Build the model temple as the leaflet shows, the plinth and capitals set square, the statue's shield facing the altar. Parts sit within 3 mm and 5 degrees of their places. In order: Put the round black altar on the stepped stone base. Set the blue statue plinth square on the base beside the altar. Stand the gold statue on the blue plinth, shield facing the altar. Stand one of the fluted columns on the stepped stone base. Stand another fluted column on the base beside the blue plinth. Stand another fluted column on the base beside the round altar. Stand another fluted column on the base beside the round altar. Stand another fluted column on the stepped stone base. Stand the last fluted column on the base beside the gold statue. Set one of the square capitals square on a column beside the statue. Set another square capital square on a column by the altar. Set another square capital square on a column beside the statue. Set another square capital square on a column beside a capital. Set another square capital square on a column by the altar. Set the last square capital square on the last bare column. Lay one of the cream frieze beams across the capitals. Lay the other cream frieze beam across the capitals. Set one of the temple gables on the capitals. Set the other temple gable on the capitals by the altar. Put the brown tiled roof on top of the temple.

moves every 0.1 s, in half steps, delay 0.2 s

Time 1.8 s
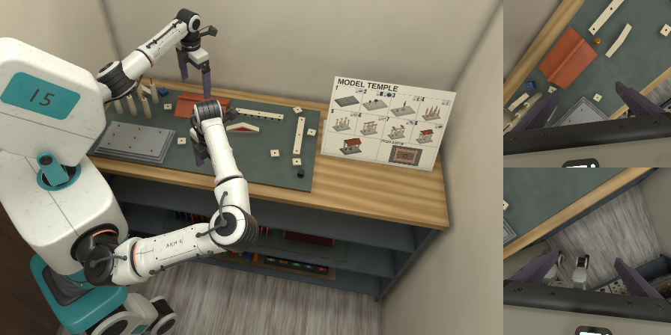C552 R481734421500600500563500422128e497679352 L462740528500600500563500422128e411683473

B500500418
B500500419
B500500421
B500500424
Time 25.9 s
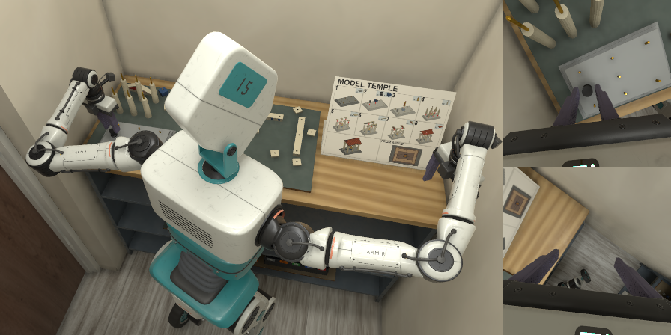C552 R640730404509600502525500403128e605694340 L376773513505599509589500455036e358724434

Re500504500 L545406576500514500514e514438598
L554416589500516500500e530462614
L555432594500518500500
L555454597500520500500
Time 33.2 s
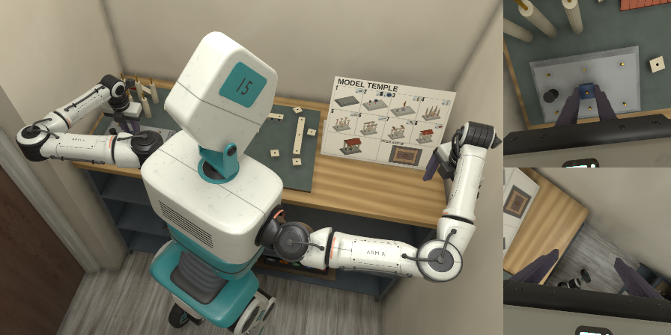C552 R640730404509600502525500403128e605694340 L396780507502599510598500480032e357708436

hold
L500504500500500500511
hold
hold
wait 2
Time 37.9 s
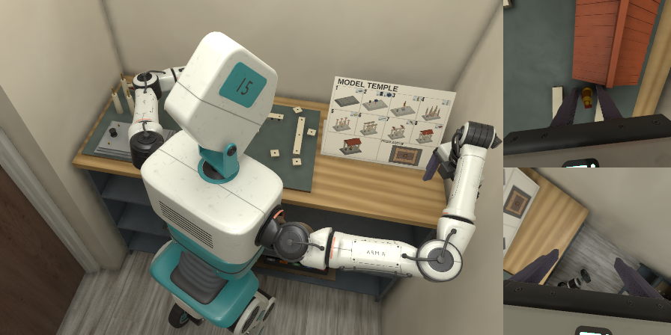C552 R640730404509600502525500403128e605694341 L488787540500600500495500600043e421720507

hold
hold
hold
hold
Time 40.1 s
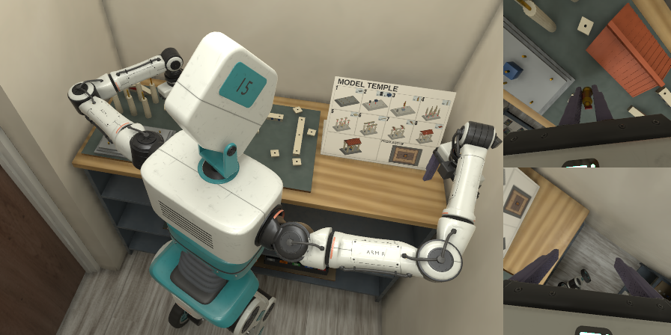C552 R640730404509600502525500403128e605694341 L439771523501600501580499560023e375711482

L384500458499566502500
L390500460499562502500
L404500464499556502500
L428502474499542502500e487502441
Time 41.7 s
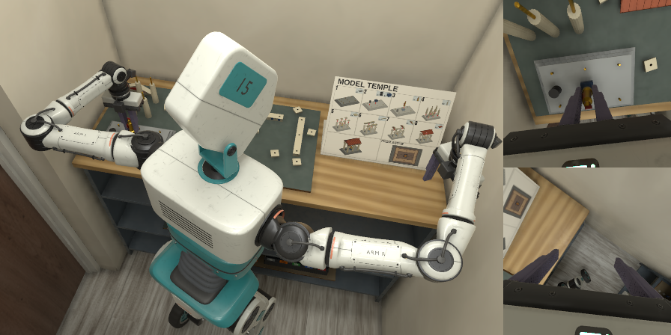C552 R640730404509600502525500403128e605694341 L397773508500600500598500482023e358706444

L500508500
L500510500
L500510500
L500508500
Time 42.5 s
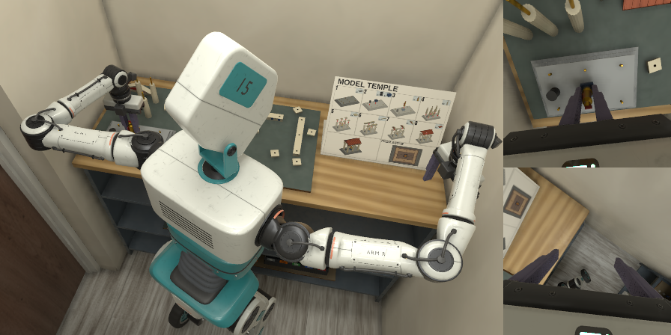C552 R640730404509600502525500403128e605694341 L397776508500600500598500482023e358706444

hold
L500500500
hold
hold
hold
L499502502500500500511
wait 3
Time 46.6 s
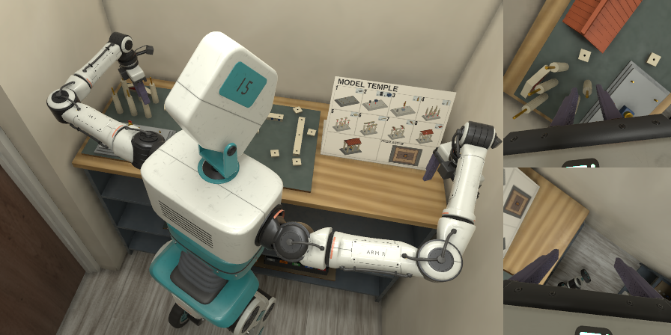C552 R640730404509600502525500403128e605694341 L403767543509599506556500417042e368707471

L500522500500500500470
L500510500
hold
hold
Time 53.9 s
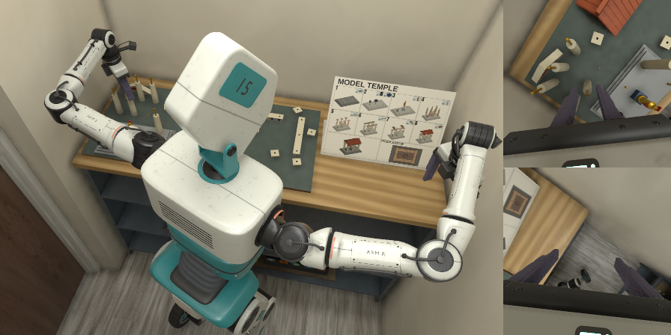C552 R640730404509600502525500403128e605694341 L388765546509599506556500417042e367705469

L500542500
L500522500500500500471
L500508500
hold
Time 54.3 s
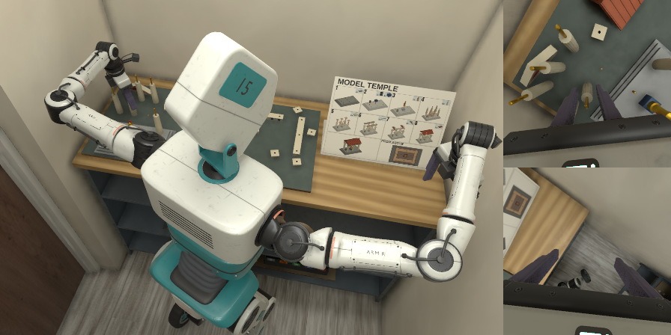C552 R640730404509600502525500403128e605694341 L388777546509599506556500417042e367705469

hold
L500500500
hold
L500498500
L500490500
L501478498
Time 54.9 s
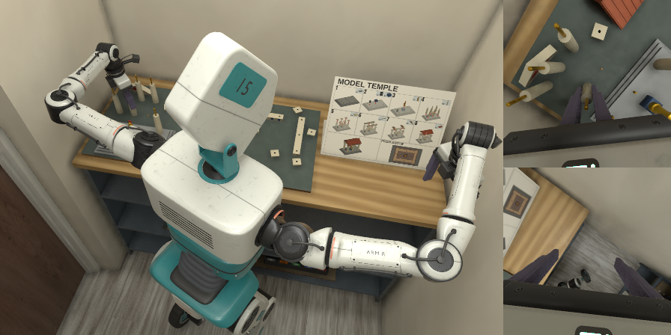C552 R640730404509600502525500403128e605694341 L388777546509599506556500417022e367705469

L507458486500496500500e494502491
L514444468500492500500
L525454437500484500500
L536472411498476499500
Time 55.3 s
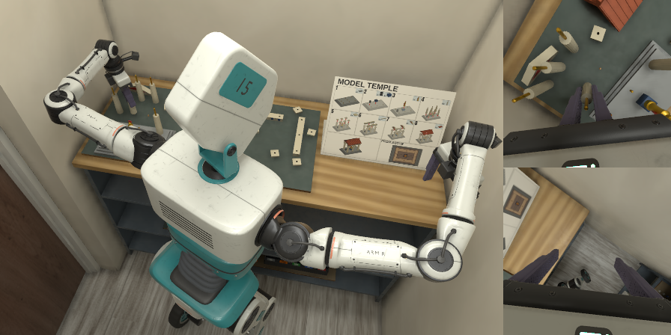C552 R640730404509600502525500403128e605694341 L389772545509599506557500418022e366705468

L540488401498472499500
L537496409498474499500
L526502436497484498500
L515502467497492498500e494500479
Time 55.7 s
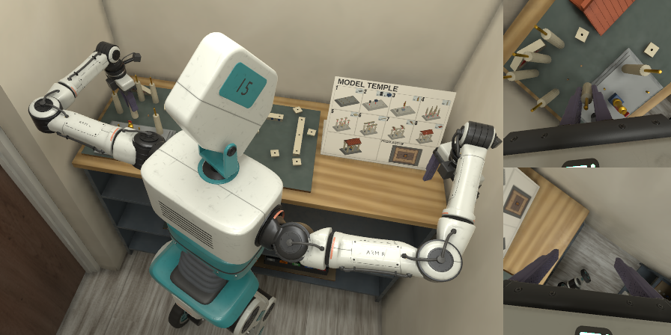C552 R640730404509600502525500403128e605694341 L396765528507599508569501428022e361700454

L505502489498496499500e497506493
hold
hold
L500500500
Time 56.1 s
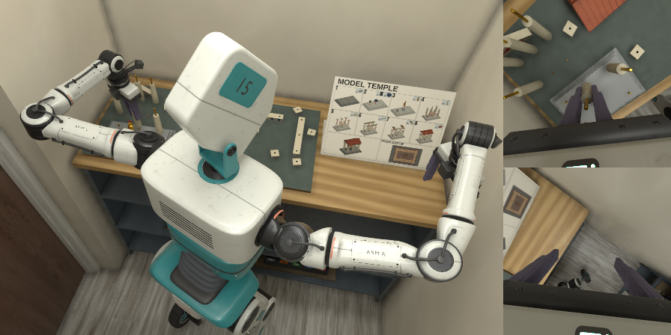C552 R640730404509600502525500403128e605694341 L399766519507599508575500434022e359699448

hold
L500504500
L500506500
L500508500
L500508500
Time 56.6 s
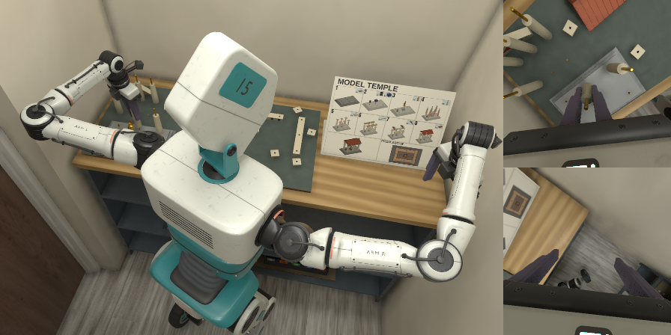C552 R640730404509600502525500403128e605694341 L399766519507599508575500434022e359699448

L500508500
L500508500
L500510500
L500510500
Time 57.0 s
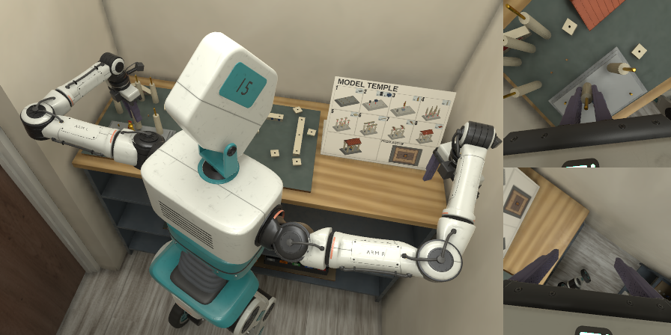C552 R640730404509600502525500403128e605694341 L399768519507599508575500434022e359699448

L500510500
L500510500
L500510500
L500508500
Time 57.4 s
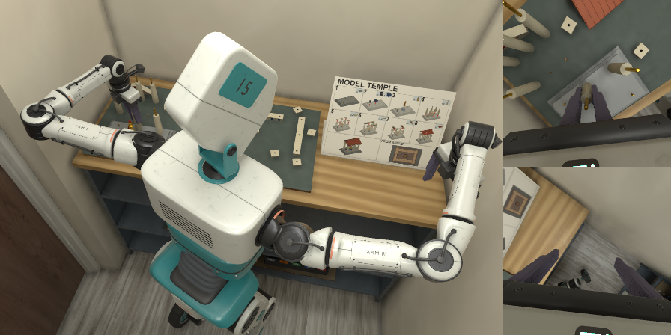C552 R640730404509600502525500403128e605694341 L399770519507599508575500434022e359699448

L500504500
L500504500
hold
hold
L500500500
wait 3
L500500500500500500513
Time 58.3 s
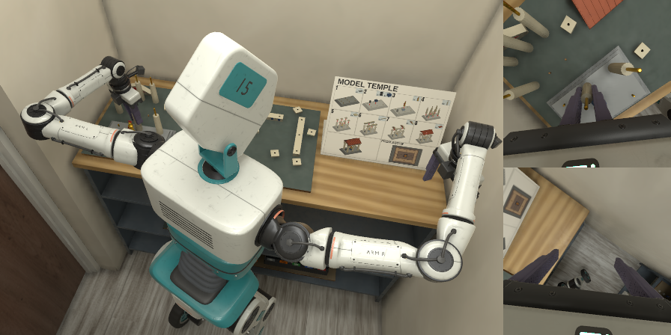C552 R640730404509600502525500403128e605694341 L399771519507599508575500434022e359699448

hold
hold
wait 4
L500496500
L500482500
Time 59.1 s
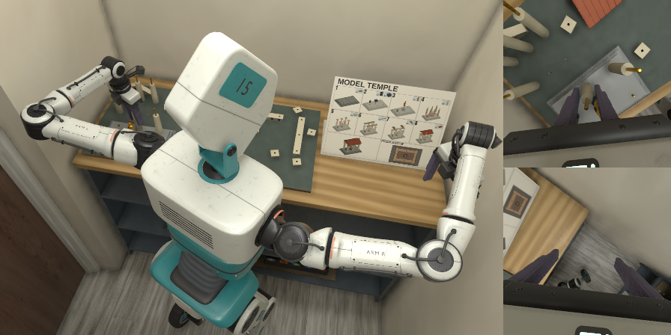C552 R640730404509600502525500403128e605694341 L399771519507599508575500434035e359699448

L500458500
L500436500
L500418500
L497414505500498500500
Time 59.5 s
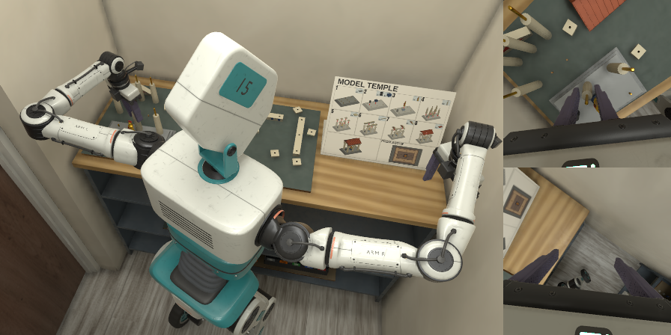C552 R640730404509600502525500403128e605694341 L399765519507599508575500434035e359699448

L486428517501492498500
L472450534502484497507
L451472559504472498500
L433490578505462496500e508510534
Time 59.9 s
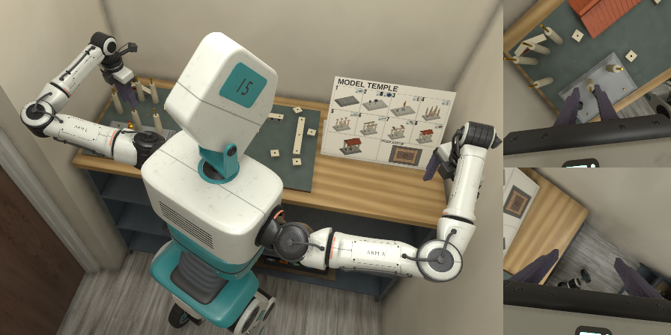C552 R640730404509600502525500403128e605694341 L397748522507599509578500437035e360698449

L424500589508456496500e510512538
L422510588509456497500e512510539
L432524577508462498500
L448532559507470500500
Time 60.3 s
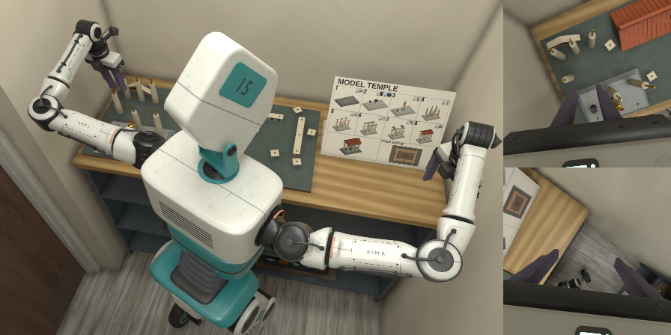C552 R640730404509600502525500403128e605694341 L383746539507599515592499462042e362700457

L468528537506482502500
L483518518503492502500
hold
hold
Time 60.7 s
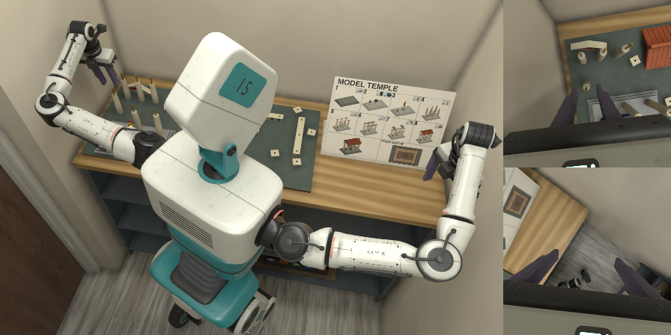C552 R640730404509600502525500403128e605694341 L373752549505598520598499480042e364702463

hold
L501506503
L502516504
L502536501
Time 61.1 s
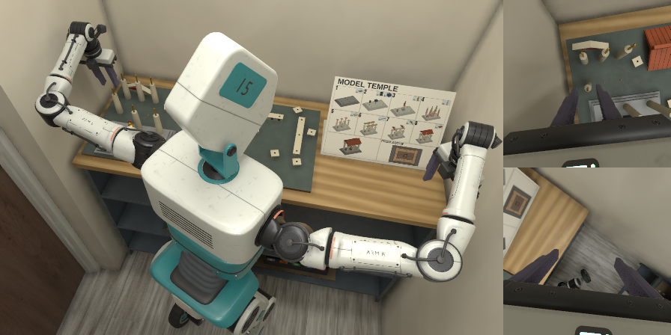C552 R640730404509600502525500403128e605694341 L373752550504598520598500480042e364702463

L500554500
L500566500
L500570500
L500566500
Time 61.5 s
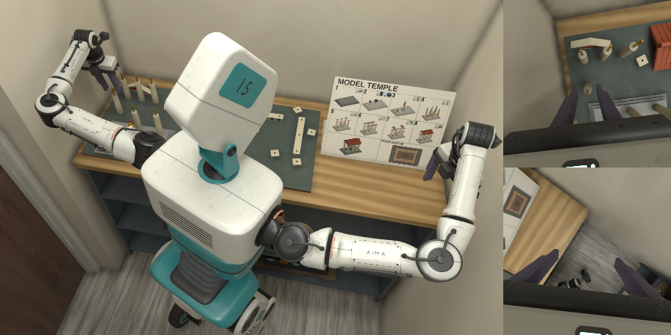C552 R640730404509600502525500403128e605694341 L373761550504598520598500480042e364702462

L500558500
L500542500
L500524500
hold
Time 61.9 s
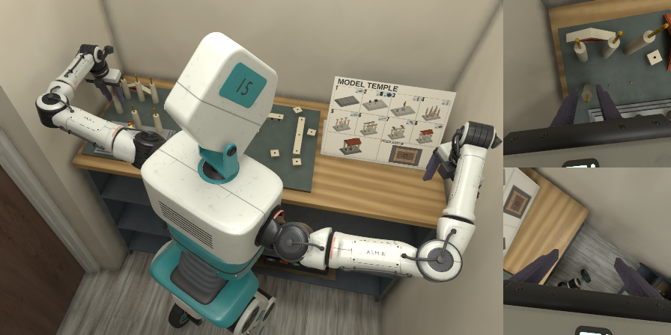C552 R640730404509600502525500403128e605694341 L373775550504598520598500480042e363702462

L501502498
L500500500502500501471
hold
hold
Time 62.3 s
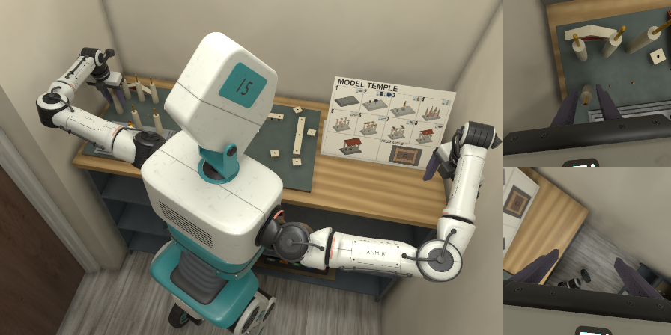C552 R640730404509600502525500403128e605694341 L373777550504598520598500480042e363702462

hold
hold
hold
L500498500
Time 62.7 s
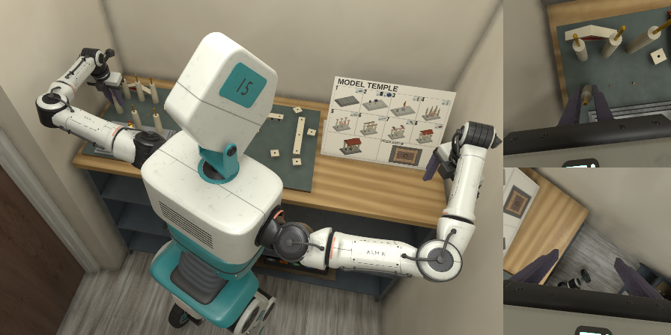C552 R640730404509600502525500403128e605694341 L373777550504598521598500480023e363702462

L500490500
L501480498
L503460488
L506446470
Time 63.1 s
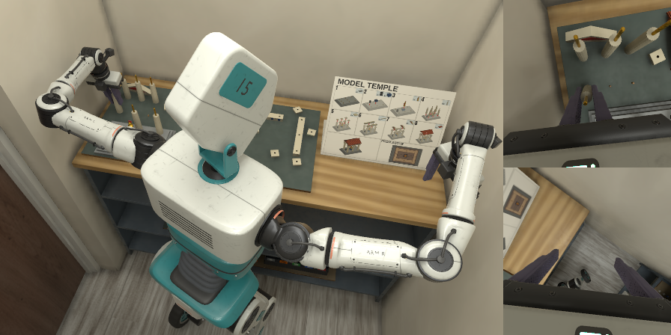C552 R640730404509600502525500403128e605694341 L373776550504598521598500480022e363702462

L512452438e482486447
L517470413498500499500e480478422
L519488407e483480417
L518496411e491480424
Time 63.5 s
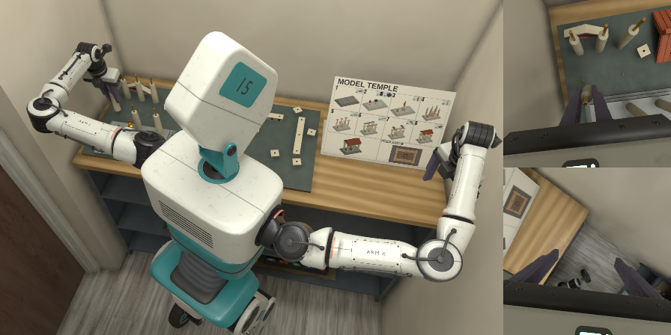C552 R640730404509600502525500403128e605694341 L375766541503598521598501480022e361699455

L515500438e495488446
L508502467
L503504488
hold
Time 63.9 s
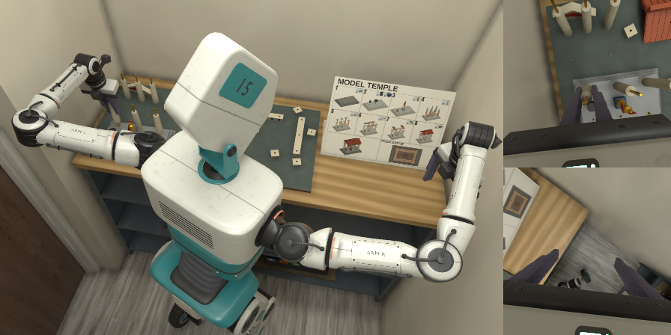C552 R640730404509600502525500403128e605694341 L378765525504598521598501480022e358695438

hold
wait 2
L499504502
L499506502
L501508503
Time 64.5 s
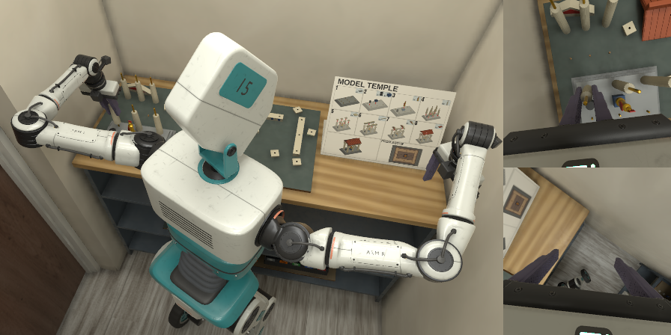C552 R640730404509600502525500403128e605694341 L378765524504598520598500480022e358695437

L502508501
L500508500
L500510500
L500510500
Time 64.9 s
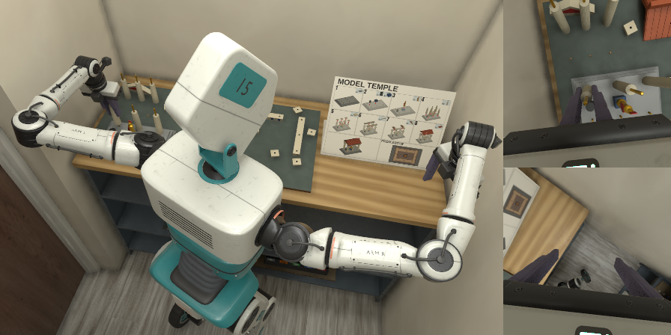C552 R640730404509600502525500403128e605694341 L378767524504598520598500480022e358695438

L500510500
L500510500
L500510500
L500510500
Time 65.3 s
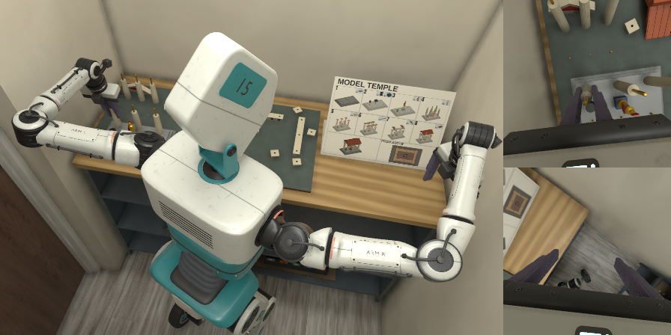C552 R640730404509600502525500403128e605694341 L378769524504598520598500480022e358696438

L500508500
hold
hold
L500502500500500500512
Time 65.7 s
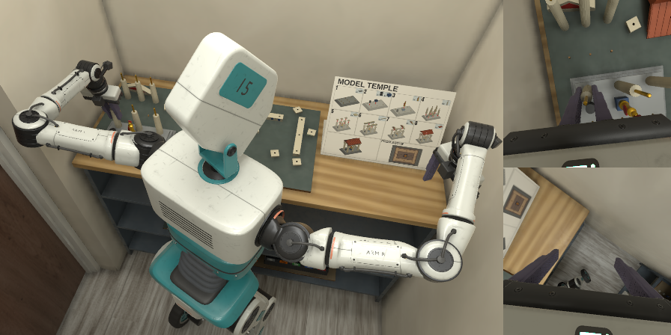C552 R640730404509600502525500403128e605694341 L378771524504598520598500480022e358696438

hold
hold
hold
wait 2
L500496500
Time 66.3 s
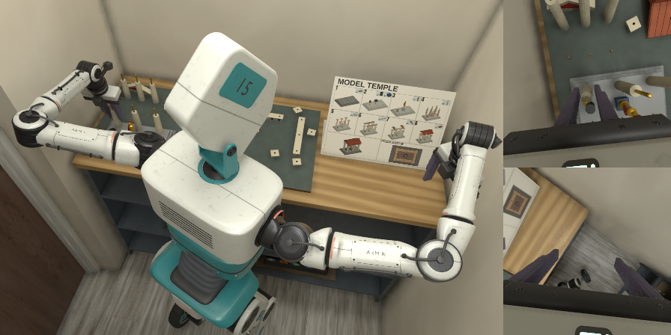C552 R640730404509600502525500403128e605694341 L378771524504598521598500480034e358696438

L500490500
L500472500
L500446500
L502422504500502500500
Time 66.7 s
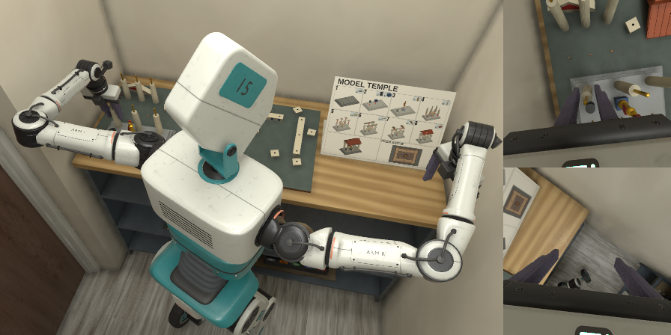C552 R640730404509600502525500403128e605694341 L378770524504598521598500480034e358696438

L506408509500504500500
L518416524496514499500
L537434549492528502500
L554460574489540505508
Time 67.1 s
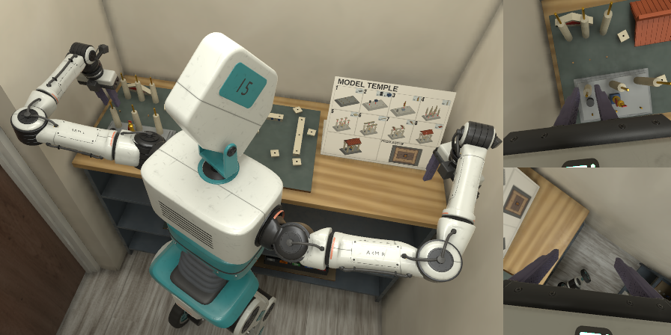C552 R640730404509600502525500403128e605694341 L379752526504598521597500478034e359694438

L566484595487550508500
L562498587488546507500
L545508559492532504500
L528506541497522505500
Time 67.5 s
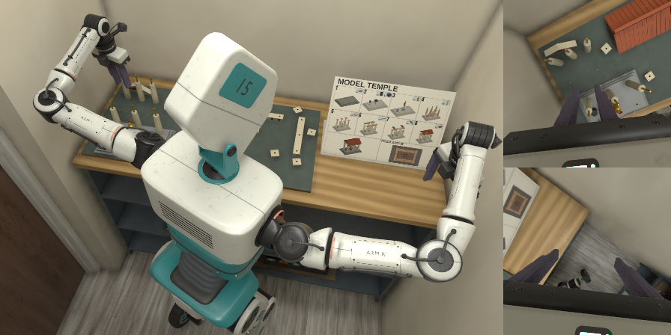C552 R640730404509600502525500403128e605694341 L391744542506599510586500448034e364698463

L524504536498520503500
L526504537498520503500e547540560
Re500500500 L526506537497520505500e546518550
L534516547496524507500e554506553
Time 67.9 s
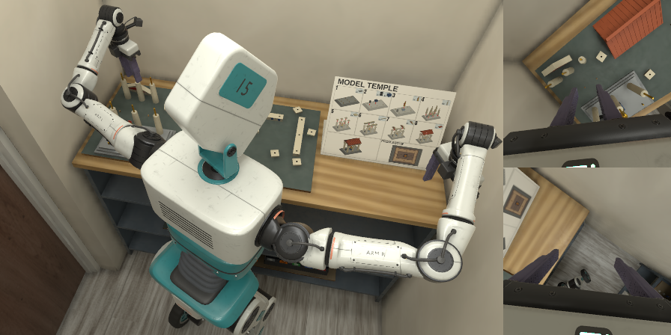C552 R640730404509600502525500403128e605694341 L398745551505600505575500434042e375710481

L543530562494532508500e573504563
L540536556496530507500
L523528534499518504500
L506516513
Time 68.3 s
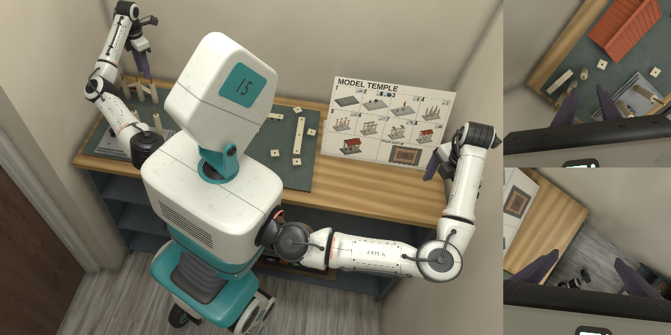C552 R640730404509600502525500403128e605694341 L406750562502600500560499420042e388713494

L501506503502502501500
hold
hold
L501506503
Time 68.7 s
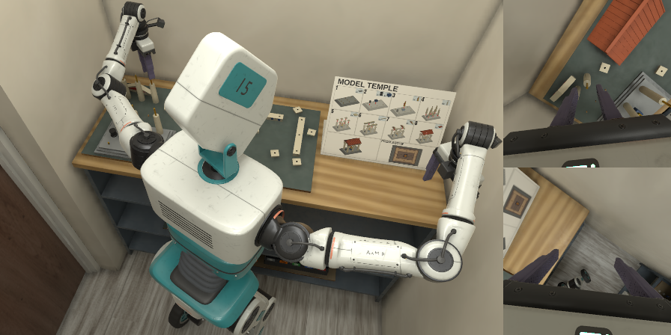C552 R640730404509600502525500403128e605694341 L408753565500600500555500417042e393713497

L502516501
L502536501
L500554500
L498566499
